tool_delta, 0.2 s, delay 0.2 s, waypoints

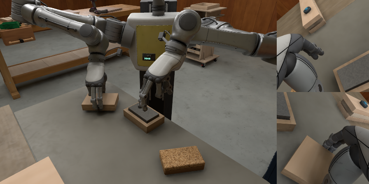R -160 421 646, 0 100 0, -8 0 -100, 80, tips 11 3 134, 25 99 135, 7 99 135, -11 45 61. L 47 335 518, 0 100 0, 71 -1 70, 104, tips 9 10 133, 26 -112 135, 7 -113 135, -11 -43 71. Camera 455, -2 52 86, 100 3 0

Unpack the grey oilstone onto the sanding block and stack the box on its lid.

R460471498500500508485t501522500i499490500m500489499r500501499 L507498505500500503500t500500500i499500500r500500500
